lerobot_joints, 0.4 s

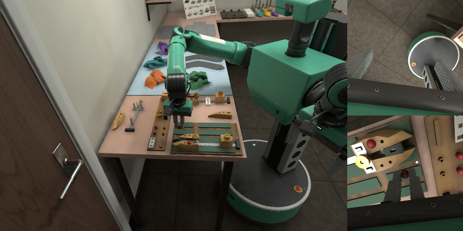R joints 111 17 -103 87 -70 84 11, 600 -13 908, 0 0 -100, 83 -56 0, 14. L joints 149 74 -114 117 120 -112 46, 399 399 1058, 0 0 -100, 0 -100 0, 110. Torso joints 454. Base. Camera 828 599 1492, -25 -74 -63, -93 37 -7
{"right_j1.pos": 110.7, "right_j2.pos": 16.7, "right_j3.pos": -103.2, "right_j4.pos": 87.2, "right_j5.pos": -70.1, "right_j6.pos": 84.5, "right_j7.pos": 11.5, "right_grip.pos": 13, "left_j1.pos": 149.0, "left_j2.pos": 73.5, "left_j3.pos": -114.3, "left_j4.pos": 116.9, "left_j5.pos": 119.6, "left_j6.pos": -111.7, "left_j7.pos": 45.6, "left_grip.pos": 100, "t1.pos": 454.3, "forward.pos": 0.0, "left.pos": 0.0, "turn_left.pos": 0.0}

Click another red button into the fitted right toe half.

{"right_j1.pos": 109.4, "right_j2.pos": 14.1, "right_j3.pos": -102.3, "right_j4.pos": 87.7, "right_j5.pos": -71.0, "right_j6.pos": 83.6, "right_j7.pos": 7.7, "right_grip.pos": 0, "left_j1.pos": 149.0, "left_j2.pos": 73.5, "left_j3.pos": -114.3, "left_j4.pos": 116.9, "left_j5.pos": 119.6, "left_j6.pos": -111.7, "left_j7.pos": 45.7, "left_grip.pos": 100, "t1.pos": 454.3, "forward.pos": -0.1, "left.pos": 0.0, "turn_left.pos": 0.0}
